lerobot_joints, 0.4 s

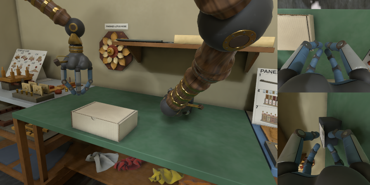R joints 32 64 -123 55 -42 -41 6, 992 -274 76, 98 1 -21, -15 71 -69, 47, tips 0 -34 179, 34 0 178, 0 33 179, -34 0 179. L joints 29 97 -127 91 98 -54 12, 707 165 133, 0 0 -100, -70 72 0, 16, tips 0 18 179, 17 0 178, 0 -18 179, -17 0 179. Torso joints 413. Base. Camera 94 -394 360, 89 36 -27, 39 -92 4
{"right_j1.pos": 31.7, "right_j2.pos": 63.7, "right_j3.pos": -122.8, "right_j4.pos": 55.4, "right_j5.pos": -42.0, "right_j6.pos": -41.3, "right_j7.pos": 5.9, "right_grip.pos": 24, "right_thumb_x.pos": 0.0, "right_thumb_y.pos": -33.6, "right_thumb_z.pos": 178.9, "right_index_x.pos": 33.7, "right_index_y.pos": 0.0, "right_index_z.pos": 178.4, "right_middle_x.pos": 0.1, "right_middle_y.pos": 33.1, "right_middle_z.pos": 178.6, "right_ring_x.pos": -33.5, "right_ring_y.pos": -0.2, "right_ring_z.pos": 178.6, "left_j1.pos": 28.9, "left_j2.pos": 96.9, "left_j3.pos": -126.5, "left_j4.pos": 91.4, "left_j5.pos": 97.5, "left_j6.pos": -53.5, "left_j7.pos": 12.0, "left_grip.pos": 8, "left_thumb_x.pos": 0.0, "left_thumb_y.pos": 18.1, "left_thumb_z.pos": 179.0, "left_index_x.pos": 17.5, "left_index_y.pos": -0.4, "left_index_z.pos": 178.4, "left_middle_x.pos": -0.2, "left_middle_y.pos": -17.6, "left_middle_z.pos": 178.6, "left_ring_x.pos": -17.4, "left_ring_y.pos": -0.4, "left_ring_z.pos": 178.7, "t1.pos": 412.5, "forward.pos": 0.0, "left.pos": 0.0, "turn_left.pos": 0.0}

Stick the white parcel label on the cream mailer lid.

{"right_j1.pos": 31.0, "right_j2.pos": 63.6, "right_j3.pos": -122.5, "right_j4.pos": 54.0, "right_j5.pos": -42.3, "right_j6.pos": -40.4, "right_j7.pos": 6.5, "right_grip.pos": 24, "right_thumb_x.pos": 0.0, "right_thumb_y.pos": -34.2, "right_thumb_z.pos": 178.6, "right_index_x.pos": 34.0, "right_index_y.pos": 0.0, "right_index_z.pos": 178.6, "right_middle_x.pos": 0.1, "right_middle_y.pos": 33.5, "right_middle_z.pos": 178.8, "right_ring_x.pos": -33.3, "right_ring_y.pos": -0.2, "right_ring_z.pos": 178.7, "left_j1.pos": 28.9, "left_j2.pos": 96.9, "left_j3.pos": -126.5, "left_j4.pos": 91.3, "left_j5.pos": 97.5, "left_j6.pos": -53.5, "left_j7.pos": 11.9, "left_grip.pos": 8, "left_thumb_x.pos": 0.0, "left_thumb_y.pos": 18.1, "left_thumb_z.pos": 179.0, "left_index_x.pos": 17.8, "left_index_y.pos": -0.4, "left_index_z.pos": 178.6, "left_middle_x.pos": -0.2, "left_middle_y.pos": -18.0, "left_middle_z.pos": 178.8, "left_ring_x.pos": -17.3, "left_ring_y.pos": -0.4, "left_ring_z.pos": 178.7, "t1.pos": 412.5, "forward.pos": 0.1, "left.pos": 0.0, "turn_left.pos": 0.0}
